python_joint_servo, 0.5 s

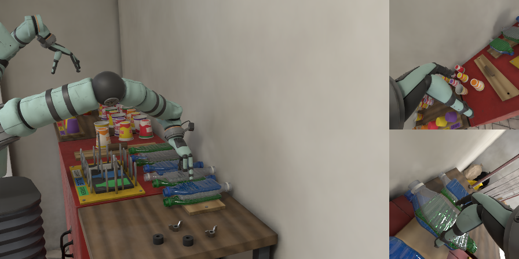R joints 113 56 -121 77 -119 107 -78, 571 -362 55, 0 0 -100, -18 -98 0, 60, tips 13 -11 103, 13 89 104, 5 36 62. L joints 116 93 -56 121 141 -118 98, 398 250 341, 0 0 -100, -100 0 0, 81, tips 13 10 103, 18 -89 104, 3 -90 105. Torso joints 222. Base. Camera -54 -1397 506, 52 82 -25, 84 -54 -2
right.servo_j([1.965, 0.972, -2.114, 1.336, -2.084, 1.863, -1.354])
right.gripper.move(0.060)
right.move_thumb(0.013, -0.011, 0.103)
right.move_index(0.013, 0.089, 0.104)
right.move_middle(0.005, 0.036, 0.062)
left.servo_j([2.023, 1.616, -0.976, 2.104, 2.459, -2.061, 1.708])
left.gripper.move(0.081)
left.move_thumb(0.013, 0.010, 0.103)
left.move_index(0.018, -0.089, 0.104)
left.move_middle(0.003, -0.090, 0.105)
torso.move(0.222)
base.move(0.000, 0.000, 0.000)

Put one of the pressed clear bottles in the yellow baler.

right.servo_j([1.965, 0.972, -2.114, 1.335, -2.084, 1.863, -1.355])
right.gripper.move(0.049)
right.move_thumb(0.013, -0.006, 0.104)
right.move_index(0.013, 0.082, 0.106)
